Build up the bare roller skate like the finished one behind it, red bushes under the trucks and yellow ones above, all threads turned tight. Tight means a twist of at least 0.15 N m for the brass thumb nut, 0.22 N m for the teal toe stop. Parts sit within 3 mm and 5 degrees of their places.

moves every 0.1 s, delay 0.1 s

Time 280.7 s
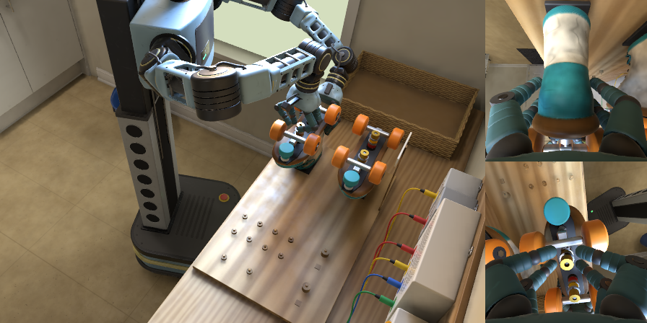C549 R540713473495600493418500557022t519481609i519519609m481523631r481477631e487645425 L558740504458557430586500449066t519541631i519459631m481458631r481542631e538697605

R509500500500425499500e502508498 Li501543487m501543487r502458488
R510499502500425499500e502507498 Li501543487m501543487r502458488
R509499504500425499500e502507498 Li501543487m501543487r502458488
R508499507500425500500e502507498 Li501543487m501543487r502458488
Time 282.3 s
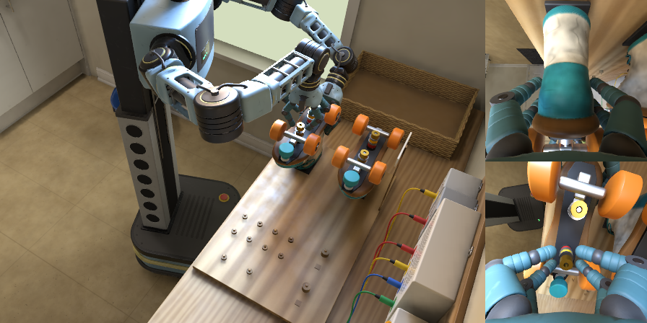C549 R543713481502600508598499479022t519481609i519519609m481523631r481477631e488656421 L558740504458557430586500449066t519541631i519459631m481458631r481542631e538697605

R490500499500438501500e502504500 Li501543487m501543487r502458488
R494499499500461501500 Li501543487m501543487r502458488
R497499500500483500500 Li501543487m501543487r502458488
Li501543487m501543487r502458488
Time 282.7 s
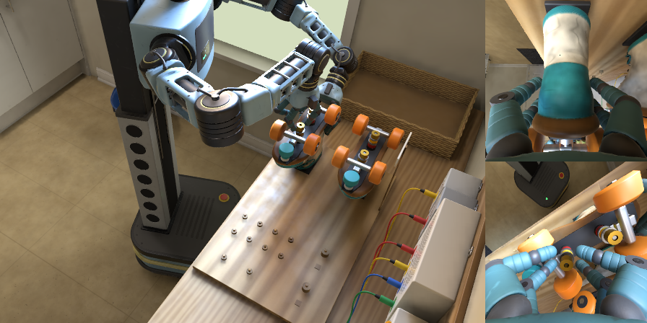C549 R539713480496600507586500551022t519481609i519519609m481523631r481477631e488657421 L558740504458557430586500449066t519541631i519459631m481458631r481542631e538697605

Li501543487m501543487r502458488
Li501543487m501543487r502458488
Rm500495500r500506500 Li501543487m501543487r502458488
Rm500496501r500504501 Li501543487m501543487r502458488
Li501543487m501543487r502458488
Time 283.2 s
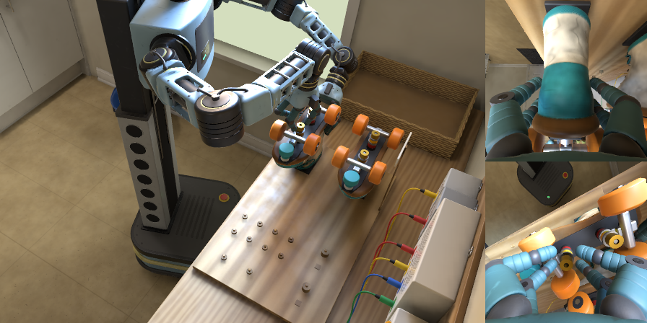C549 R539713480496600507584500554022t519481609i519519609m481522631r481478631e488657421 L558740504458557430586500449066t519541631i519459631m481458631r481542631e538697605

Rm500496501r500504501 Li501543487m501543487r502458488
Rr500505500 Li501543487m501543487r502458488
Rm500496500r500506499 Li501543487m501543487r502458488
Rm500496500r500506499 Li501543487m501543487r502458488
Rr500506499 Li501543487m501543487r502458488
Rm500496500 Li501543487m501543487r502458488
Rm500495500 Li501543487m501543487r502458488
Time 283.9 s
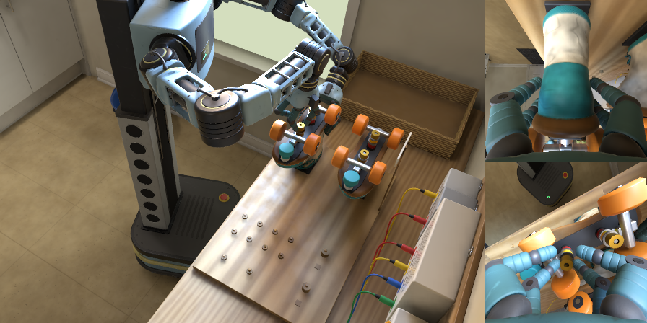C549 R539713480496600507584500554022t519481609i519519609m481518633r481483633e488657421 L558740504458557430586500449066t519541631i519459631m481458631r481542631e538697605

Li501543487m501543487r502458488
Li501543487m501543487r502458488
Li501543487m501543487r502458488
Li501543487m501543487r502458488
Li501543487m501543487r502458488
R501500501500513500500 Li501543487m501543487r502458488
R504500503500536500500 Li501543487m501543487r502458488
R508500503500558500500e501495502 Li501543487m501543487r502458488
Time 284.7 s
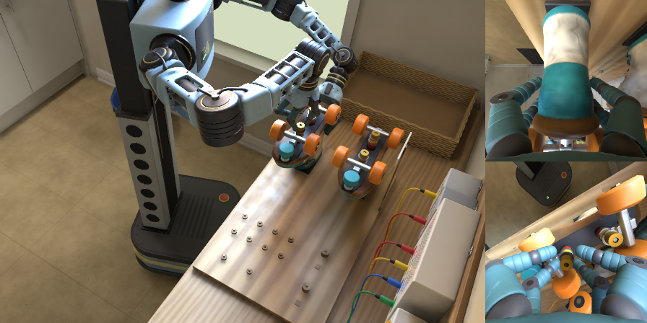C549 R540713480496600507588500548022t519481609i519519609m481517634r481483633e488657421 L558740504458557430586500449066t519541631i519459631m481458631r481542631e538697605

R510500502500571500500e500493502 Li501543487m501543487r502458488
R510500500500575500500e499493501 Li501543487m501543487r502458488
R510500498500576499500e500493502 Li501543487m501543487r502458488
R509500495500575499500e499494501 Li501543487m501543487r502457488
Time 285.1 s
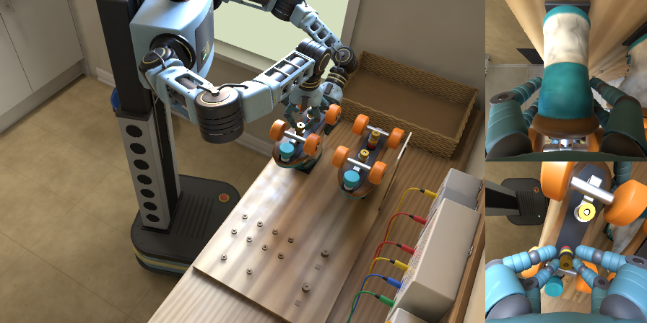C549 R543713480502600508596500470022t519481609i519519609m481517634r481484633e488655421 L558740504458557430586500449066t519541631i519459631m481458631r481542631e538697605

R507500493500575499500e499492502 Li501543487m501543487r502458488
R505500492500575499500e499492502 Li501543487m501543487r502457488
R503499491500576500500e500492503 Li501543487m501543487r502457488
R501500490500576500500e500492503 Li501543487m501543487r502457488
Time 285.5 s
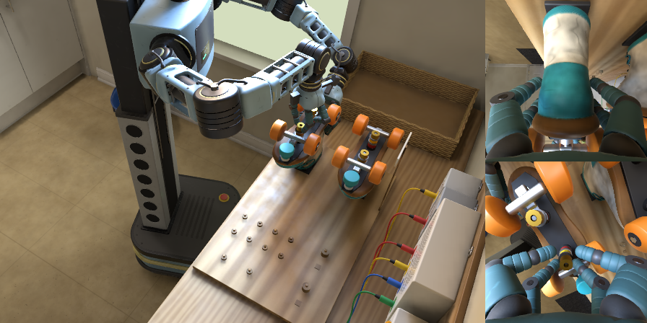C549 R546713478507600503538500408022t519481609i519519609m481517634r481484633e488653422 L558740504458557430586500449066t519541631i519459631m481458631r481542631e538697605

R499500489500576500500e500492503 Li501543487m501543487r502458488
R496500490500575499500e500492503 Li501543487m501543487r502458488
R494500491499575500500e500492503 Li501543487m501543487r502457488
R492500492499575500500e501493504 Li501543487m501543487r502457488
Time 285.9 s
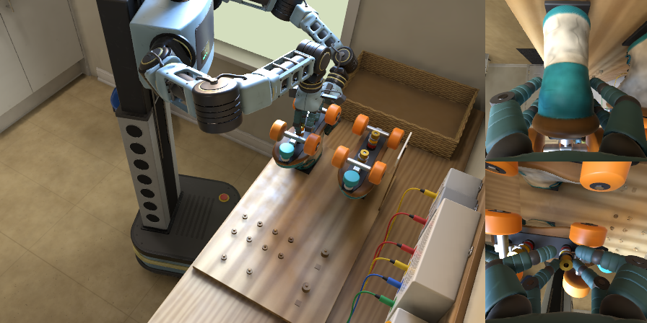C549 R546713474507600497462500407022t519481609i519519609m481517634r481484633e487650423 L558740504458557430586500449066t519541631i519459631m481458631r481542631e538697605

R490500494499575500500e501493504 Li501543487m501543487r502458488
R489499496500576500500e500492504 Li501543487m501543487r502458488
R488500498500576500500 Li501543487m501543487r502458488
R488500500500576500500 Li501543487m501543487r502458488
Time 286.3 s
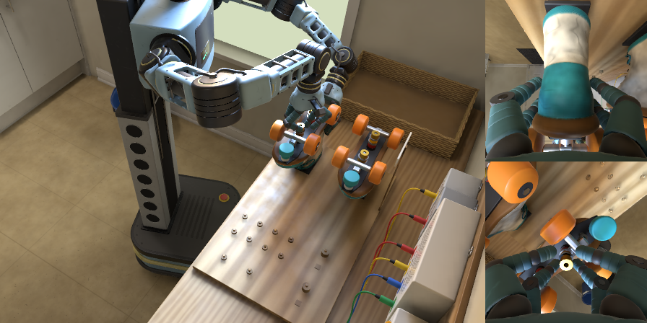C549 R543713472501600492402500480022t519481609i519519609m481517634r481484633e487648424 L558740504458557430586500449066t519541631i519459631m481458631r481542631e538697605

R488500503499575500500 Li501543487m501543487r502458488
R489500505499575500500e501492505 Li501543487m501543487r502458488
R491500508500575501500e501491505 Li501543487m501543487r502458488
R493499509500575500500e500491505 Li501543487m501543487r502458488
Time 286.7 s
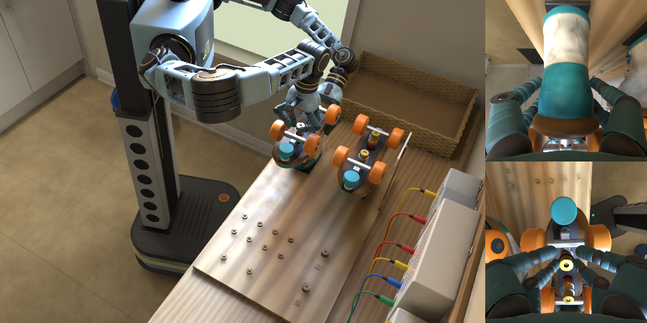C549 R539714473495600493423500563022t519481609i519519609m481517634r481484633e487645424 L558740504458557430586500449066t519541631i519459631m481458631r481542631e538697605

R494500510500576500500e500491505 Li501543487m501543487r502458488
R496500511500576500500e500491505 Li501543487m501543487r502458488
R499500512500576500500e500491505 Li501543487m501543487r502458488
R500500510501562500500e500493504 Li501543487m501543487r502458488
